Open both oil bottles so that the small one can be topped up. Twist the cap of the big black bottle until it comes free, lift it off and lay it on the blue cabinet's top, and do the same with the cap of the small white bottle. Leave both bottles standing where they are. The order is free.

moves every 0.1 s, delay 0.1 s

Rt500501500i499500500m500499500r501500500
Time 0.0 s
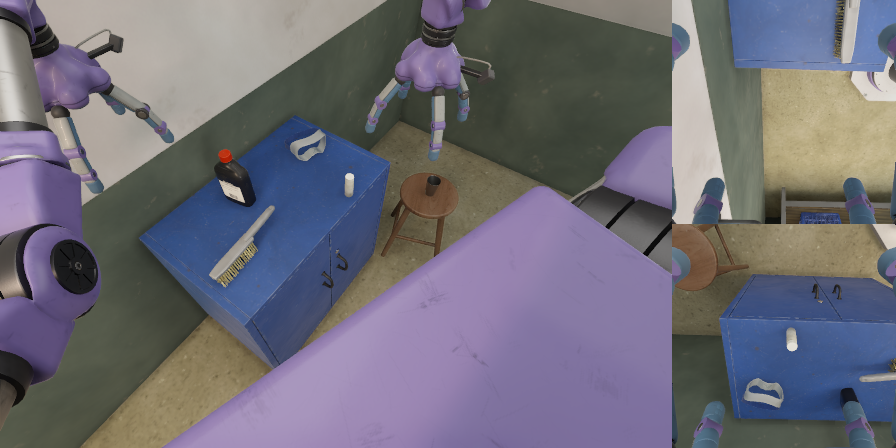C555 R544623406500600500402500482196t500390679i609500679m500609679r391500679 L387610374500600500598500517196t500610679i610500679m500390679r390500679

R500508505501502505500t500512500i488500500m500488500r512500500
R499521513502506513500
R498534517502508519500t500510499i489500499m500489499r511500499
R495542516501509521500t500506499i490500499m500490499r510500499
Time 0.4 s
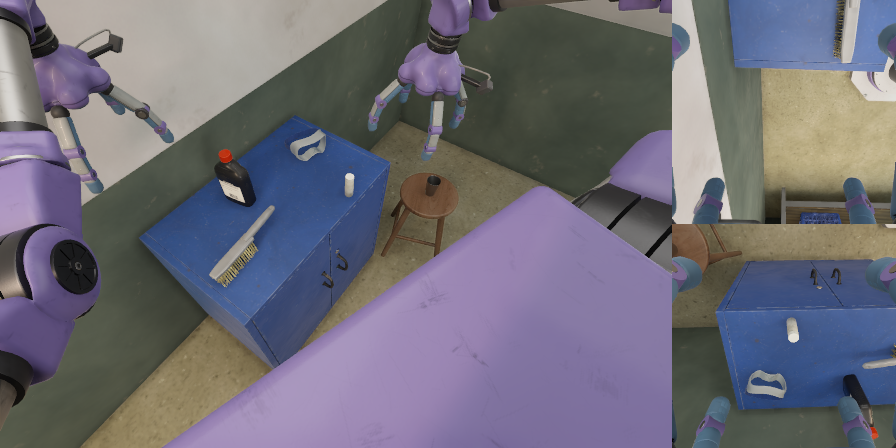C555 R543631410484599502402485489175t500403679i597500679m500597679r403500679 L387610374500600500598500517196t500610679i610500679m500390679r390500679

R492545514501509521500t500505500i489500500m500489500r511500500
R491543510502508519500t500506500i488500500m500488500r512500500
R491539506502508517500t500507500i487500500m500487500r513500500
R492536503502507516500t500508500i488500500m500488500r512500500
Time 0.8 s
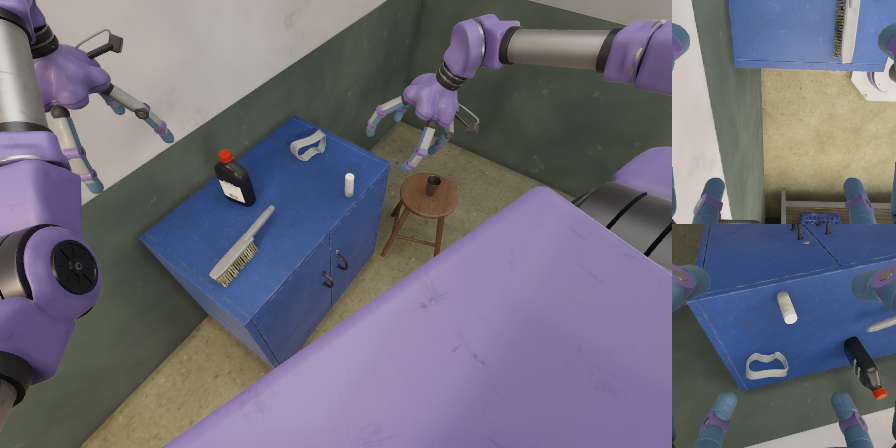C555 R539648414458591507409458500153t500410679i583500679m500583679r417500679 L387610374500600500598500517196t500610679i610500679m500390679r390500679

R491536501502508516500t500508500i488500500m500488500r512500500
R491537498502510517500t500509500i488500500m500488500r512500500
R491535496503512517500t500509500i488500500m500488500r512500500
R492528496504514516500t500510500i488500500m500488500r512500500
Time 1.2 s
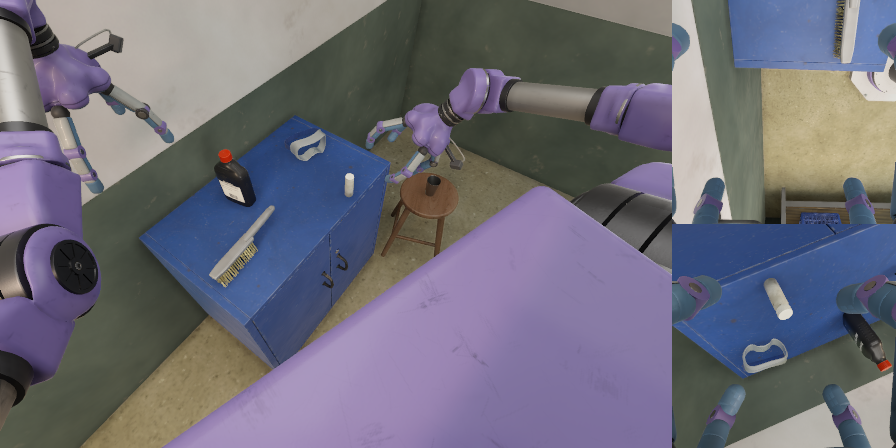C555 R534663414439578516423437510128t500421679i568500679m500568679r432500679 L387610374500600500598500517196t500610679i610500679m500390679r390500679

R492521497504515515500t500510500i488500500m500488500r512500500
R492514498503517514500t500512500i488500500m500488500r512500500
R492509499502519512500t500512500i488500500m500488500r512500500
R493506499501520510500t500512500i488500500m500488500r512500500
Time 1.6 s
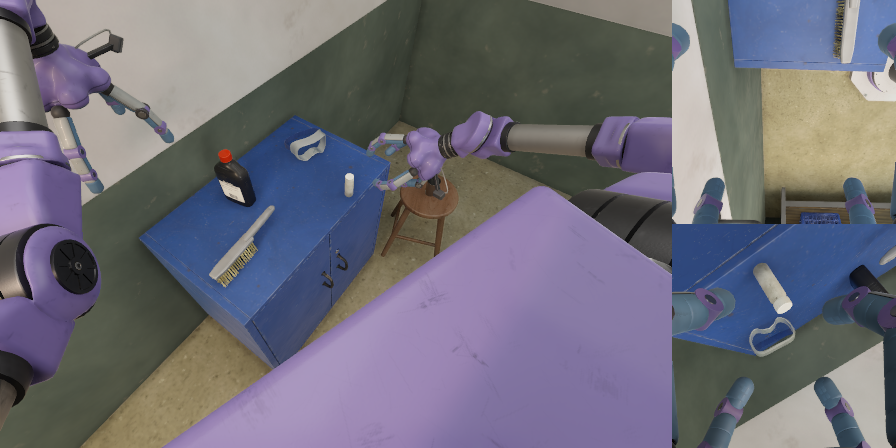C555 R530669414431563536441423524100t500435679i554500679m500554679r446500679 L387610374500600500598500517196t500610679i610500679m500390679r390500679

R495504499499521509500t500512500i490500500m500490500r510500500
R497503499498522508500t500512500i495500500m500495500r505500500
R498503498496523507500t500512500i496500500m500496500r504500500
R499503497495523506500t500501500i496500499m500496499r504500499
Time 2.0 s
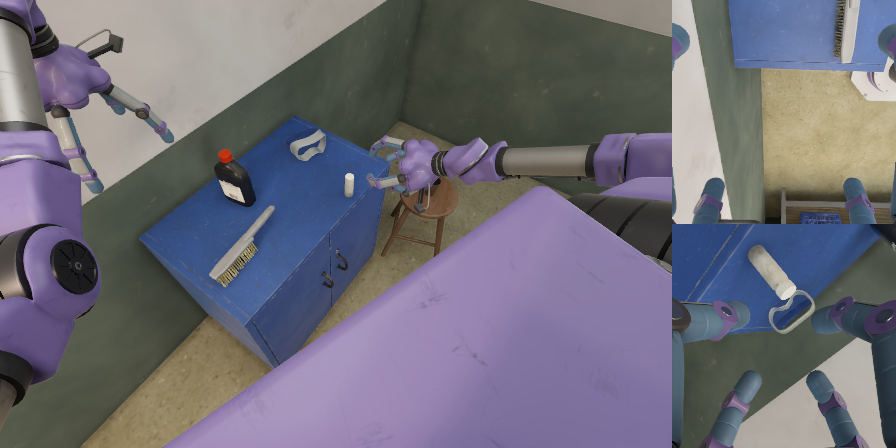C555 R529670414437557553459418540078t500449679i546500679m500546679r454500679 L387610374500600500598500517196t500610679i610500679m500390679r390500679

R500503498494523506500t500508497i483500495m500483495r517500495
R499503498492524506500t500502499i498500499m500498499r502500499
R498502498489525506500t500511497i489500496m500489496r511500496
R497502498487526506500t500501502i508500503m500508503r492500503
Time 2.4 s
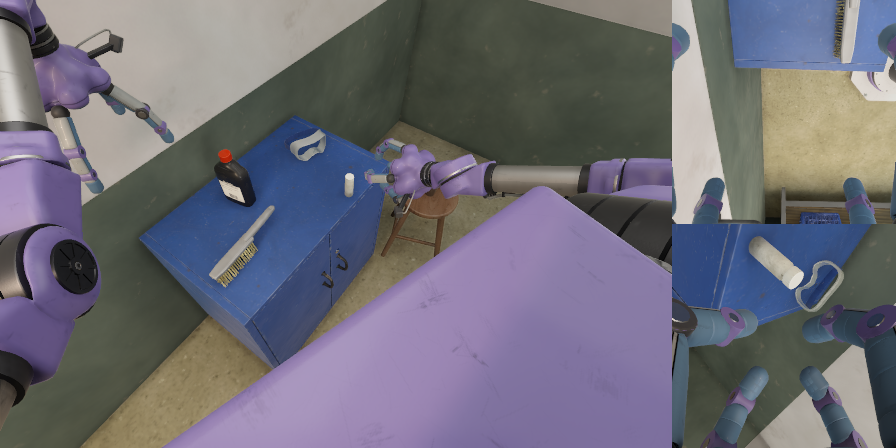C555 R529671414455560567487422561061t500456677i537500676m500537676r463500676 L387610374500600500598500517196t500610679i610500679m500390679r390500679

R495502499486526506500t500502500i498500500m500498500r502500500
R491502502483526507500t500497502i509500503m500509503r491500503
R486502505481526509500
R482502510481524508500
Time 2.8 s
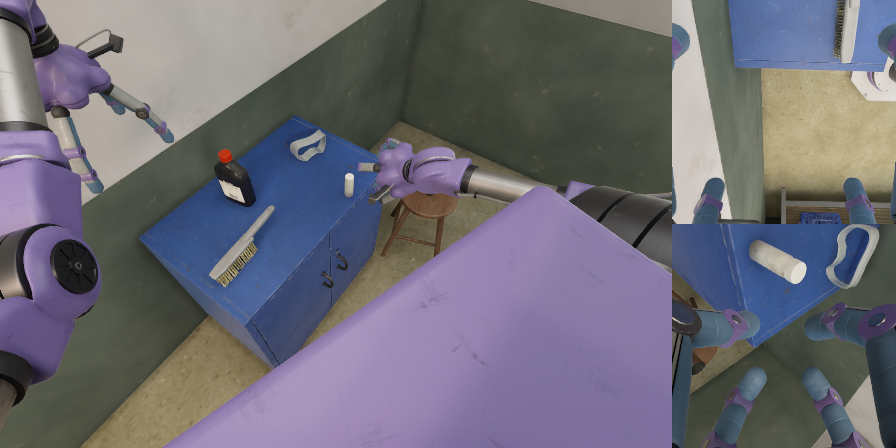C555 R526672415473572564522439577065t500457678i541500678m500541678r459500678 L387610374500600500598500517196t500610679i610500679m500390679r390500679

R479502513481520506500
R478503515481517505500
R478504516481515503500
R478505517481513501500
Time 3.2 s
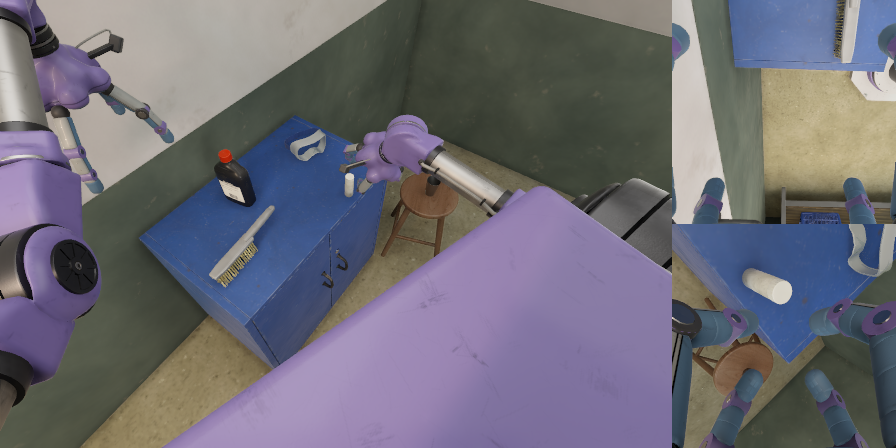C555 R519674419481584550545462581068t500456679i544500679m500544679r456500679 L387610374500600500598500517196t500610679i610500679m500390679r390500679

R479505516480511499500
R481506514479509497500
R484505511479507494500
R488504507480505492500
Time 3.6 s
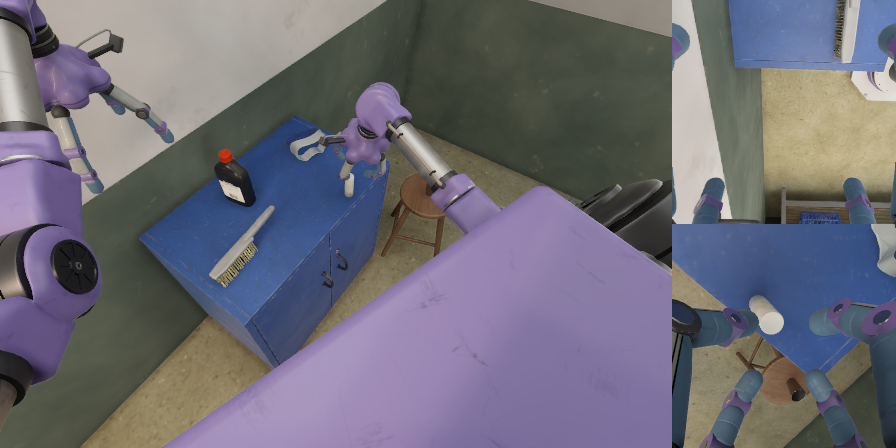C555 R509677425489597522557488581068t500456679i544500679m500544679r456500679 L387610374500600500598500517196t500610679i610500679m500390679r390500679

R493503504483504492500
R498502502486502492500
R500501500491501494500
R500500500496500497500
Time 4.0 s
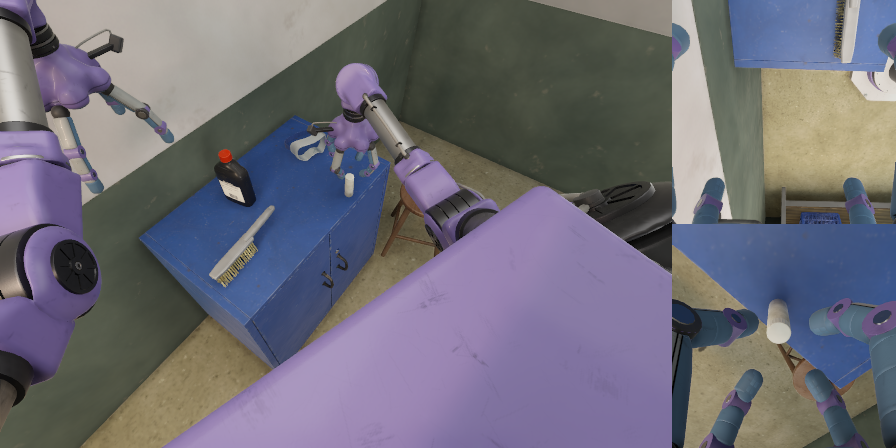C555 R508678426499600501559500581068t500456679i544500679m500544679r456500679 L387610374500600500598500517196t500610679i610500679m500390679r390500679

hold
hold
hold
R500506499500518500500t500504500i495500500m500495500r505500500
R500512498500537500500t500512500i488500500m500488500r512500500
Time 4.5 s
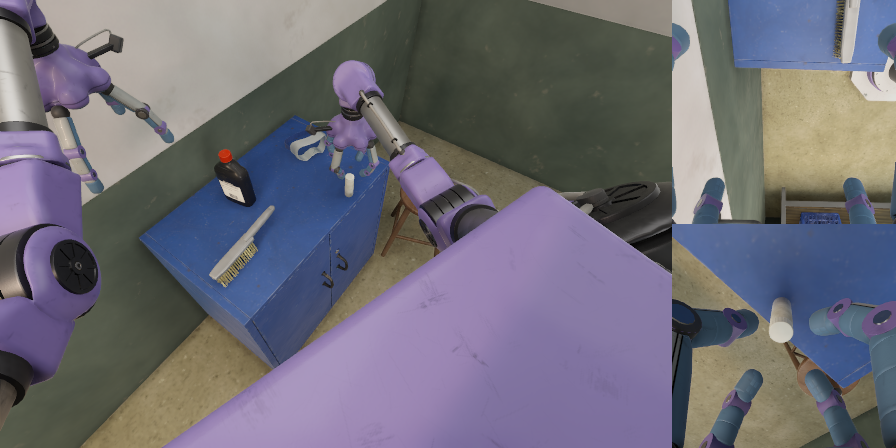C555 R508678425500600500561500579068t500456679i544500679m500544679r456500679 L387610374500600500598500517196t500610679i610500679m500390679r390500679

R500515498500546500500t500509500i492500500m500492500r508500500
R499516499500548500500t500507497i489500496m500489496r511500496
R499515499500547500500t500503500i496500500m500496500r504500500
R499514499500543500500t500508498i488500496m500488496r512500496
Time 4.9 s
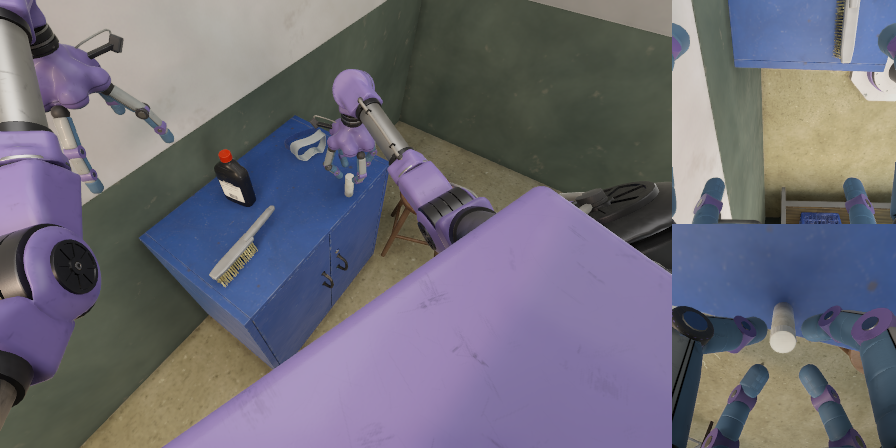C555 R508685425500600500597500524046t500467677i532500677m500532677r468500677 L387610374500600500598500517196t500610679i610500679m500390679r390500679

R500510500501533500500t500516493i478500489m500478489r522500489
R500507500501523500500t500498501i502500501m500502501r498500501
R501504500500512500500t500493504
Rt500490505i515500507m500515507r486500507
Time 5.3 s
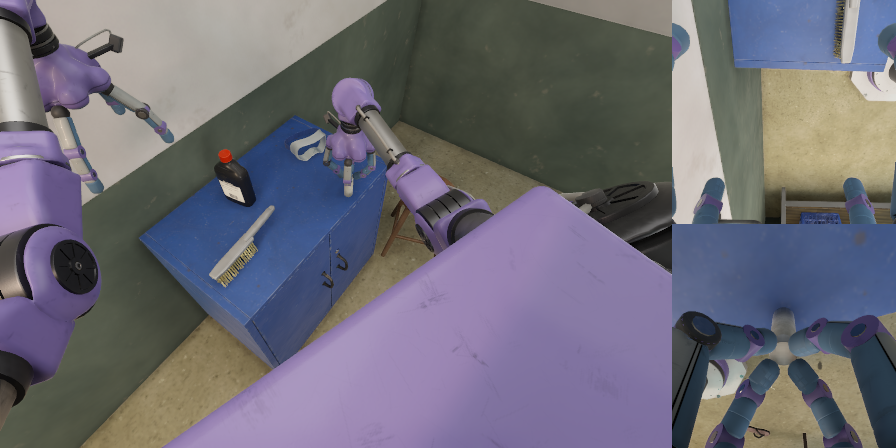C555 R507688425500600500598500480029t500474676i523500674m500522674r477500674 L387610374500600500598500517196t500610679i610500679m500390679r390500679

R500501500i507500503m500507503r493500503
Rt500499500i502500501m500502501r498500501
Rt500501500i499500500m500499500r501500500
Rt500505500i495500500m500495500r505500500
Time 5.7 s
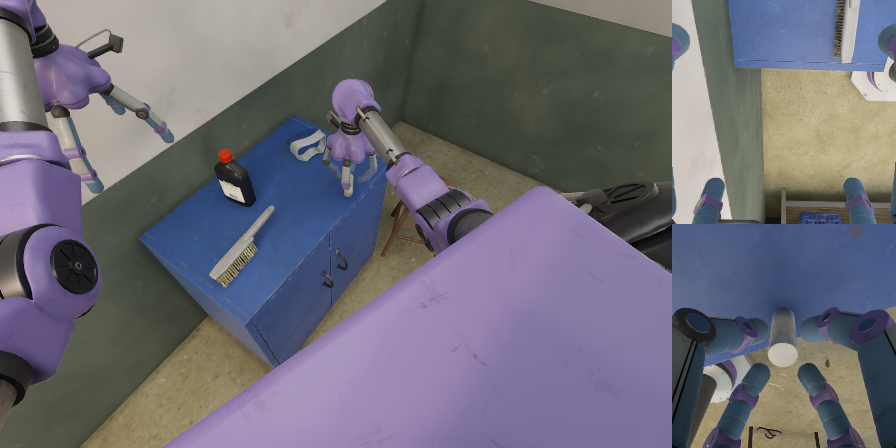C555 R507689425500600500598500479046t500467679i533500679m500533679r467500679 L387610374500600500598500517196t500610679i610500679m500390679r390500679

Ri495500500m500495500r505500500
Rt500505500i495500500m500495500r506500500
Rt500505500i494500500m500495500r506500500
Rt500505500i494500500m500495500r506500500
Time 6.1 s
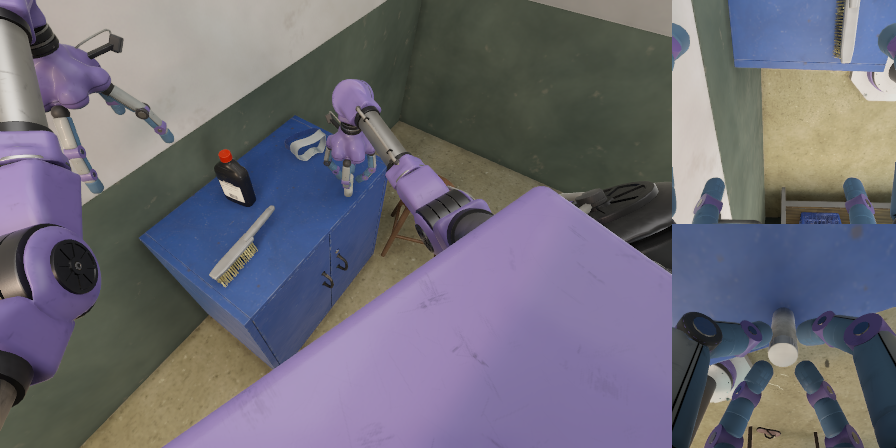C555 R508689425500600500598500479036t500472679i528500679m500528679r472500679 L387610374500600500598500517196t500610679i610500679m500390679r390500679

Rt500505500i494500500m500495500r506500500
Rt500505500i494500500m500494500r506500500
Rt500505500i494500500m500494500r506500500
Rt500501499i497500499m500498499r503500499
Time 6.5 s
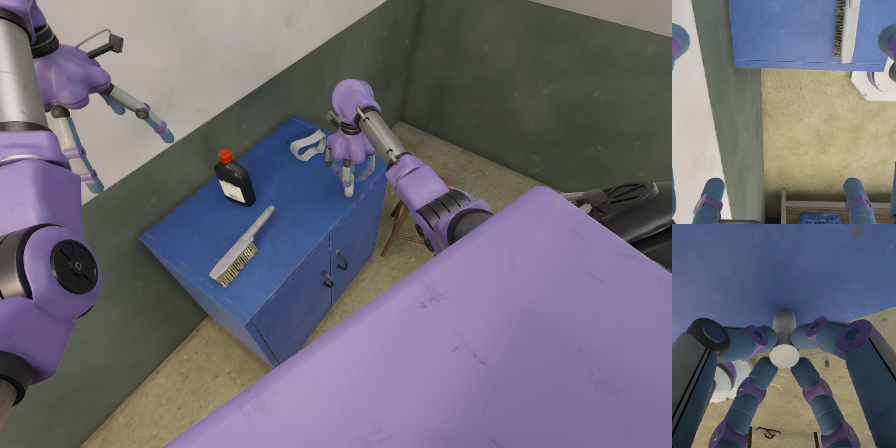C555 R508689425500600500598500479025t500479680i522500680m500522680r478500680 L387610374500600500598500517196t500610679i610500679m500390679r390500679

Rt500510494i485500491m500485491r515500491
Rt500519488i472500481m500473482r528500481
Rt500525484i464500474m500465475r536500474
R500506500t500524485i466501476m500467477r535500476
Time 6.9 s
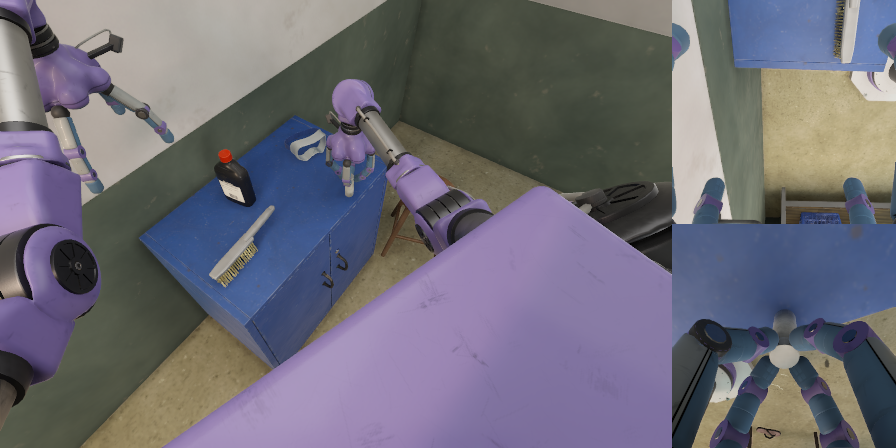C555 R508689425500600500598500479021t500480678i520499679m500520678r480500679 L387610374500600500598500517196t500610679i610500679m500390679r390500679

R500518500r534499476
R499521500500489500500
R500520497499470499500
R502520496499457499500
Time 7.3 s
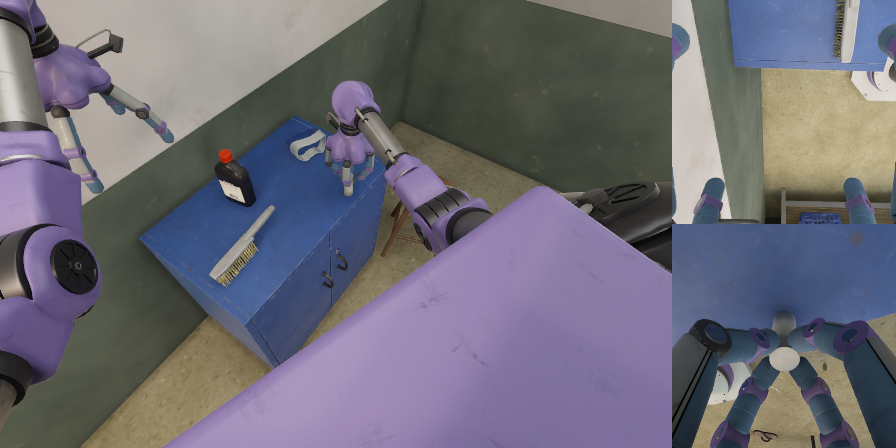C555 R507690427500600501600500491020t500481678i519500677m499520677r481501678 L387610374500600500598500517196t500610679i610500679m500390679r390500679

R502520495499452499500
R502519495499451500500
R502518495498450499500
R502516495498449499500
